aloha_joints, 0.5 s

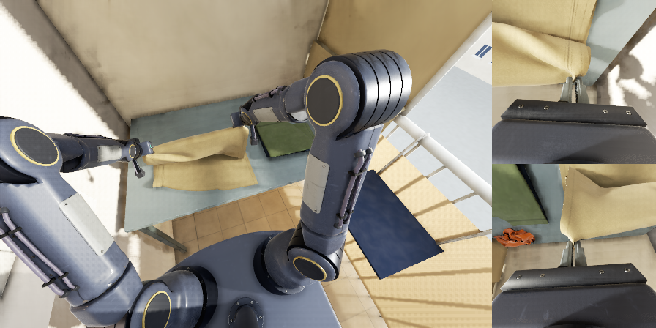R joints -37 28 -36 107 -27 12 28, 574 -178 1033, 64 1 -77, -1 100 0, 4. L joints -12 40 -22 98 -25 2 17, 627 241 942, 64 -1 -77, 0 100 -1, 6. Torso joints 539. Base. Camera 41 -22 1541, 54 -17 -83, -31 -95 0
[-0.201, 0.704, -0.379, 1.715, -0.435, 0.043, 0.298, 0.06, -0.644, 0.496, -0.621, 1.869, -0.476, 0.210, 0.482, 0.03, 0.539, 0.000, 0.000, 0.000]

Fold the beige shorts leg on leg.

[-0.228, 0.711, -0.421, 1.746, -0.429, -0.002, 0.307, 0.06, -0.699, 0.504, -0.686, 1.919, -0.495, 0.162, 0.512, 0.00, 0.539, 0.000, 0.000, 0.000]
